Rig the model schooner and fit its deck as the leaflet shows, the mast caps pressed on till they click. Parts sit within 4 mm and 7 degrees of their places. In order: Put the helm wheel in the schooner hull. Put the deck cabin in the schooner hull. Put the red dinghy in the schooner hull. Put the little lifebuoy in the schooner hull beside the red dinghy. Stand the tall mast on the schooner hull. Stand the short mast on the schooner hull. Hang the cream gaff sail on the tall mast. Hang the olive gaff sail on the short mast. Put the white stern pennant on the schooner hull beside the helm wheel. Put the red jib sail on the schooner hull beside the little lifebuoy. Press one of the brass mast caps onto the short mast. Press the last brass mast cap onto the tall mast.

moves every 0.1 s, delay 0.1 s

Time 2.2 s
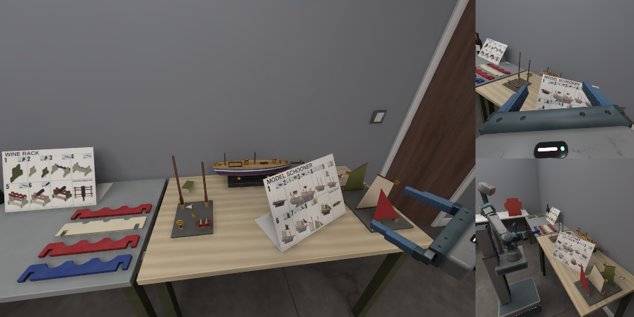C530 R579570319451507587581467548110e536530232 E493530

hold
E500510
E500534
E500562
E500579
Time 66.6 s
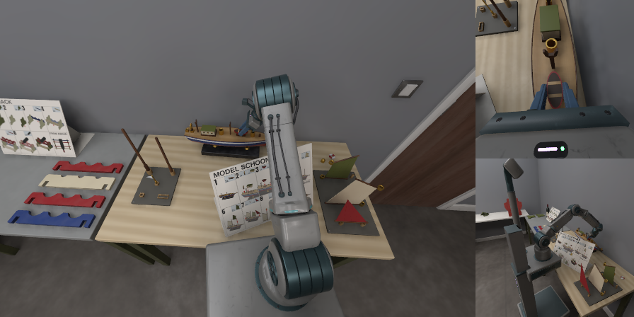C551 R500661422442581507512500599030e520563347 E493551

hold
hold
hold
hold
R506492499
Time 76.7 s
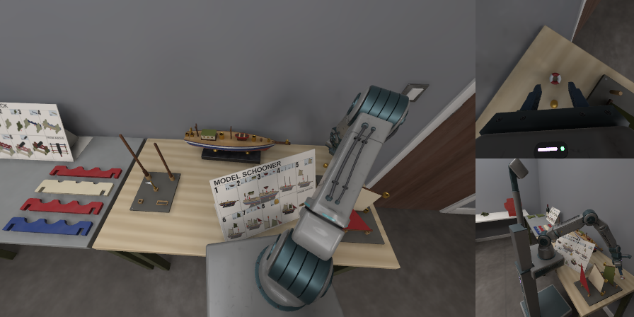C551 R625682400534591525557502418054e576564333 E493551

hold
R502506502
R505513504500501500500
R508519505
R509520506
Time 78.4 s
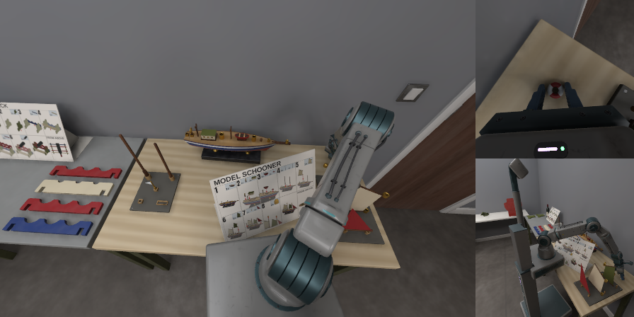C551 R630696404535590525556501417039e581577338 E493551

R500500500500500500461
hold
hold
hold
R500498500
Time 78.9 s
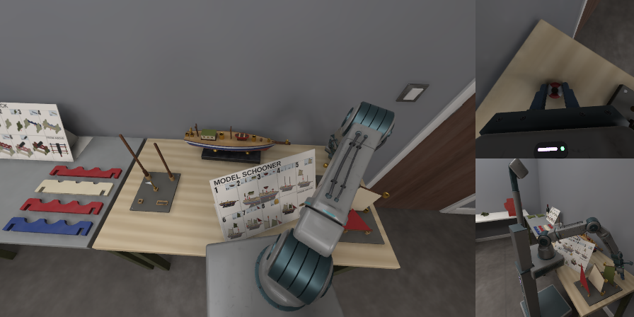C551 R630696404535590525556501417031e581577338 E493551

R500495500
R500489500
R500484500
R500482500
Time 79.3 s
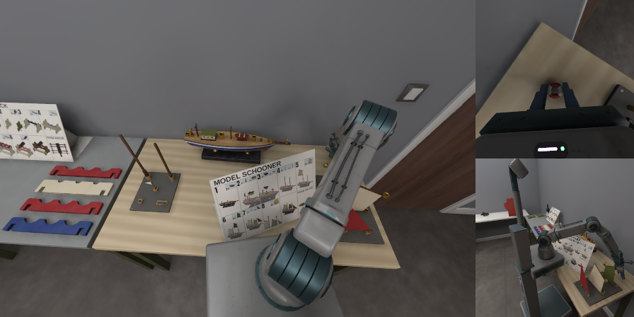C551 R630692404535590525556501417031e581574336 E493551

R500485499
R500490500
R500496500
hold
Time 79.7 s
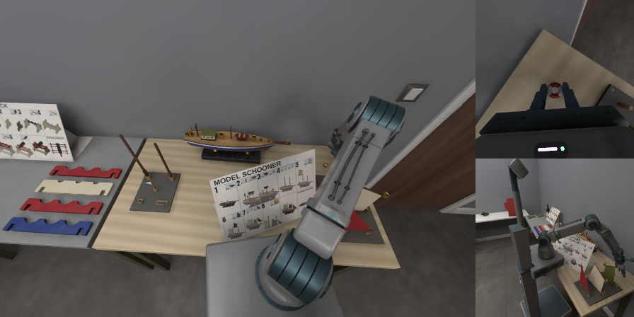C551 R630687404535590525556501417031e581571335 E493551

hold
hold
R494495502500497500500
R487489505500494500500
R479481509500489500500
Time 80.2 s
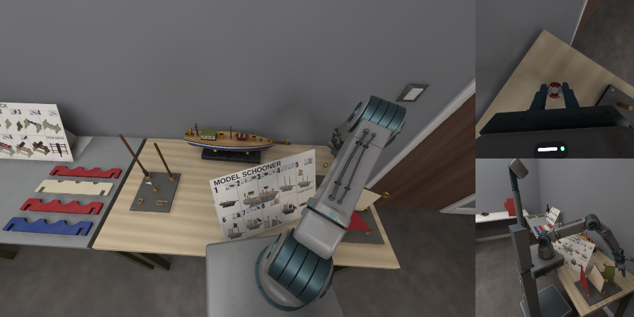C551 R629686404534590526558501419031e580569334 E493551

R474476511500485500500
R471473511500483500500
R469472511500482501500
R469473511499481501500
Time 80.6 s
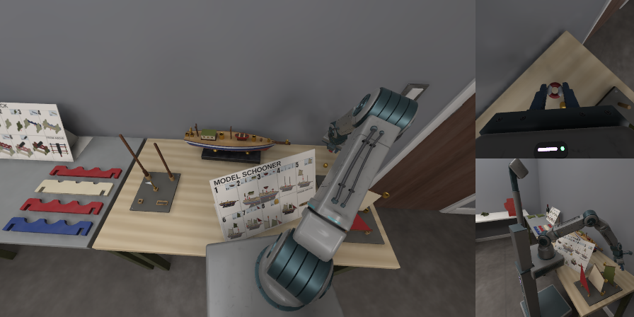C551 R619677408529590532572501431031e580563330 E493551

R470474510499481500500
R471474509500482500500e503487486
R470475508500482501500e504488486
R469477508500481501500e507492486
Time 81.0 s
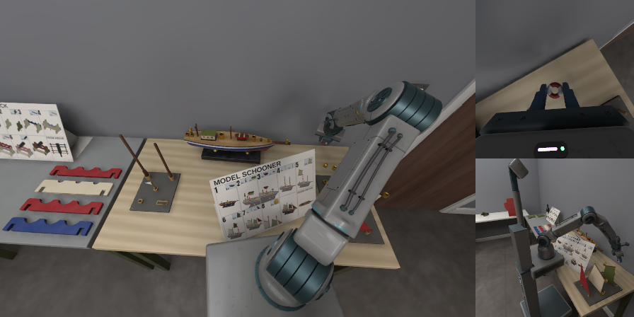C551 R605663413518590539590501457031e582555322 E493551

R468481507500481501500
R467484508500482500500
R465487508500482500500
R463491507500481501500
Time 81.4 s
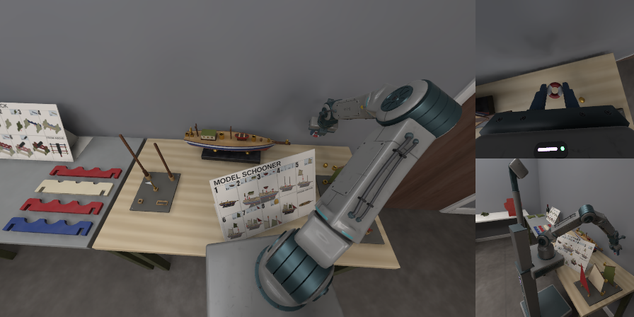C551 R591655416507590543599500483031e584554318 E493551

R463494506500481501500
R462497506500482500500
R461500505500482500500
R460501504500481501500
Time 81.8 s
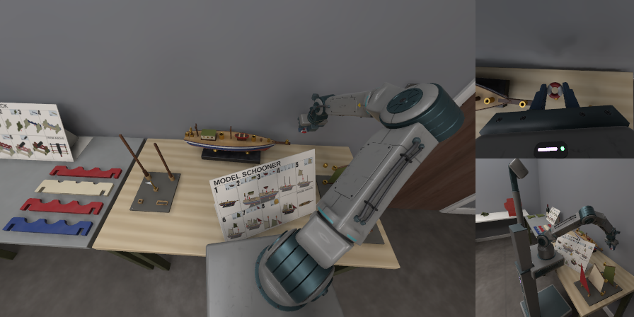C551 R575653419495590543599500511031e586556319 E493551

R461500502500481501500
R460500499500481500500
R459500497500481500500
R458501495500482500500
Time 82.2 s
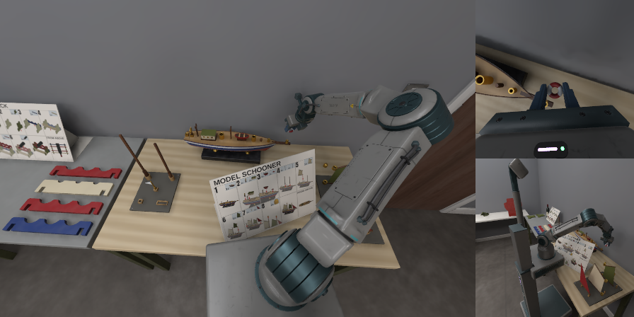C551 R560653420485590541594500535031e587559320 E493551

R458501493500482500500
R457500491499482501500
R457500490499482501500
R460501489500484500500
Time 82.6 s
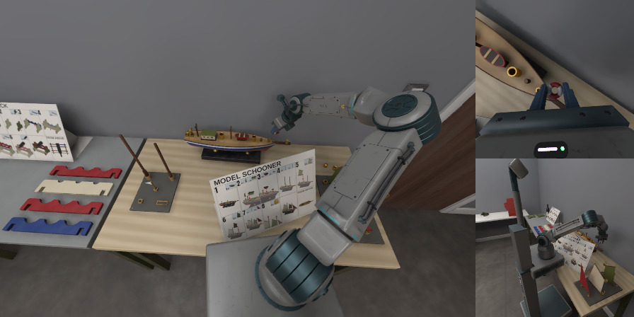C551 R540653416473590534579500561031e587563324 E493551

R465503489500487500500
R476507492500492500500
R487511495
R495510498
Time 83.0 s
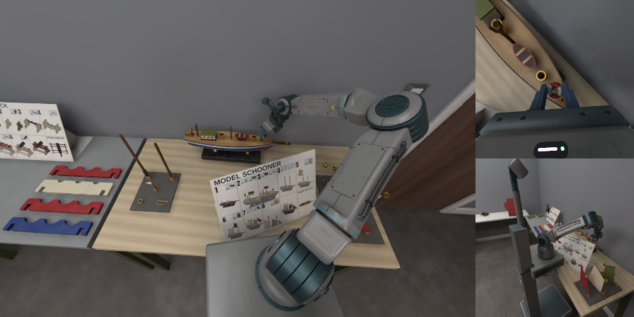C551 R527654413469590529568500573031e585564327 E493551

R499507500
R500504500
R500502500
hold
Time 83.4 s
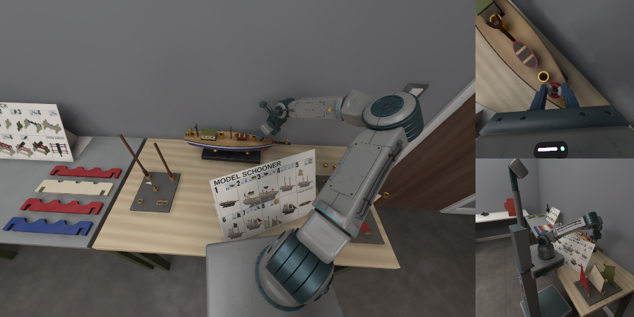C551 R526658412468590529568500573031e584565328 E493551

hold
hold
R500503500
R500506500
R500506500
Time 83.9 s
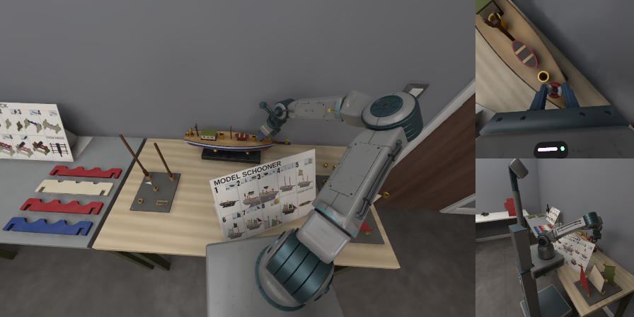C551 R526659412468590529568500573031e584566328 E493551

R500505500e498500502
R500507500e498501502
R500509500e499503503
R500508500e500504502
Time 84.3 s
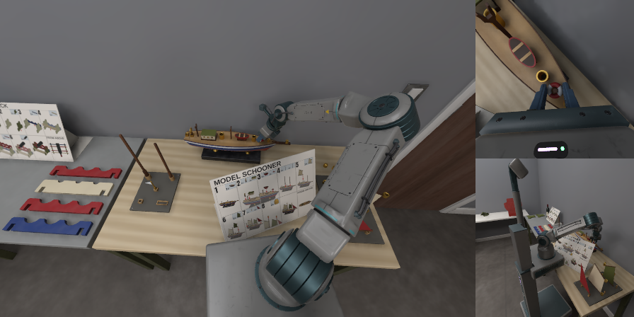C551 R526662413468590529568500573031e584566329 E493551

R500505500e500502502
R500503499e500501501
hold
hold
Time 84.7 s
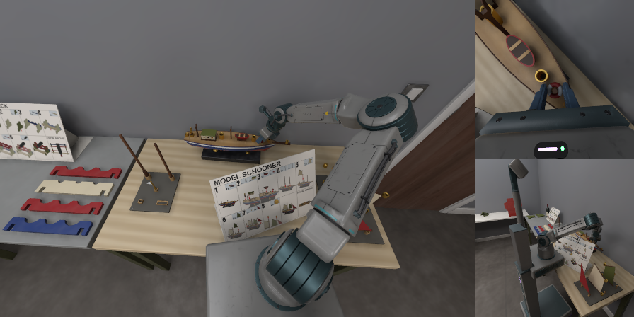C551 R526663413468590530568500573031e584568330 E493551

R500501500500500500513
hold
R500501499
hold
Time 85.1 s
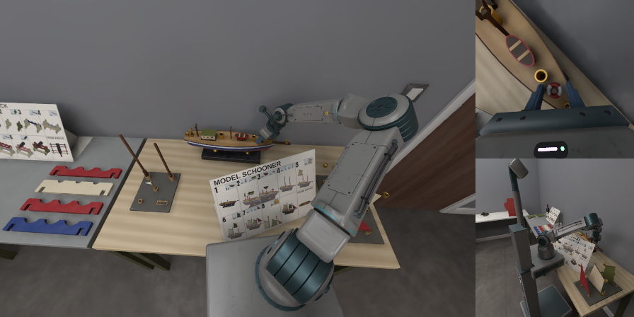C551 R526663413468590530568500573044e584568330 E493551

hold
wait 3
R503492497
R505482494
R503473494
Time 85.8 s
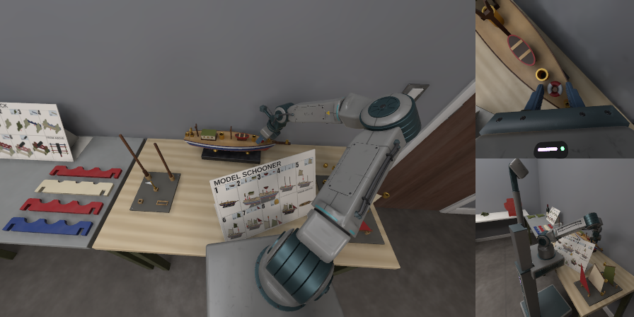C551 R527661411468590530568500573044e585567329 E493551

R496471495
R479474501499500500500
R464480505499500500489
R452484507499500499500
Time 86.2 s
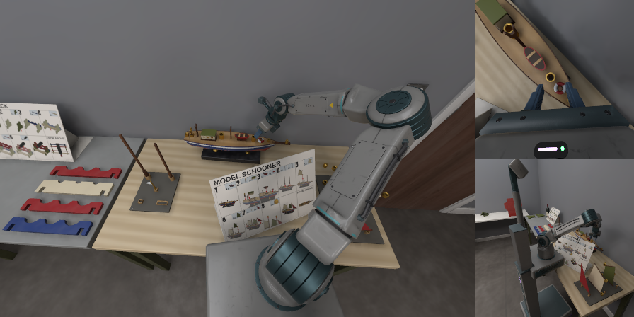C551 R519649411468590529568501573044e580560327 E493551

R448485506
R446485504
R446485503500501499500
R446485501e460490511
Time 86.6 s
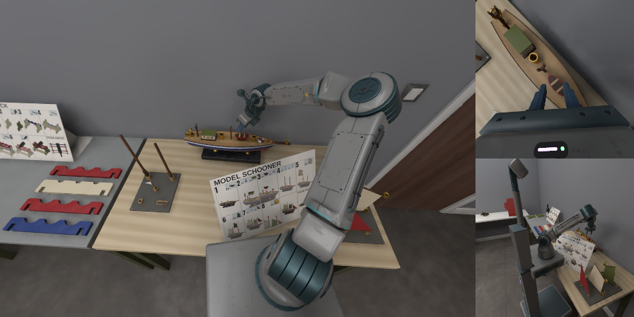C551 R496643413469591528569501573033e565556334 E493551

R446485498e461491509
R447486495499500500500e463493508
R447485494499500499500e463495507
R447486492e463496506
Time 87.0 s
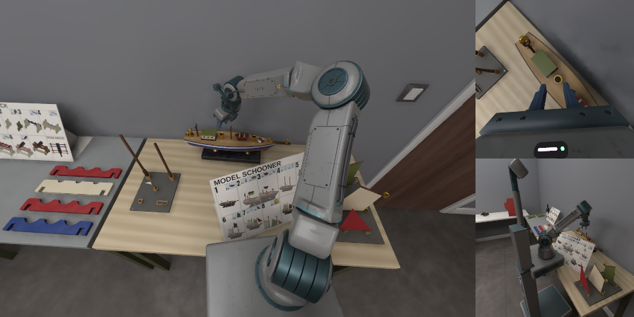C551 R476637412470591527569501572033e553553337 E493551

R447486490
R448486487500500499500
R448486486499500499500
R448486484
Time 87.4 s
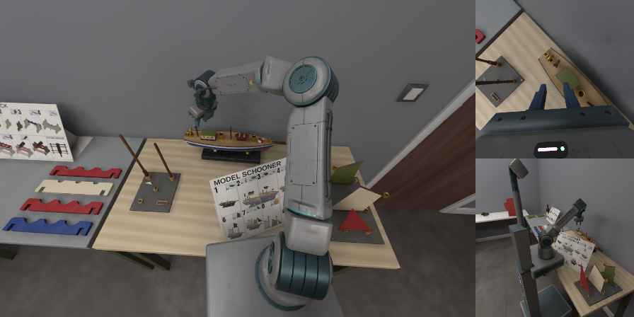C551 R453631407472592526569501572033e537552339 E493551

R449486482
R450486480500501499500
R450487478
R451487476
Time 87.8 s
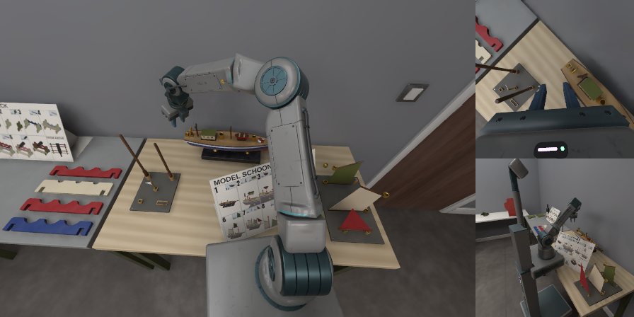C551 R431625399473593525570501572033e521551339 E493551

R453487474499500500500
R454486472
R454487471499500499500
R455487470
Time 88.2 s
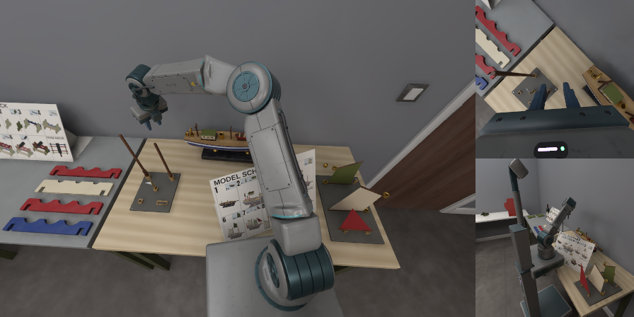C551 R409619386474594524570501572033e503553335 E493551

R457487469
R463489471
R471491476
R481494484
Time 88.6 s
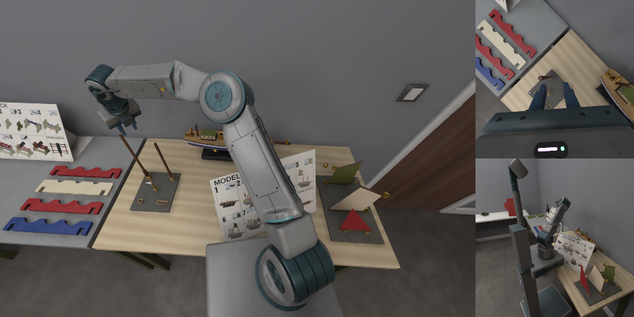C551 R394615375474594523570501572033e492554331 E493551

R489496491
R495498495
R497499497
hold
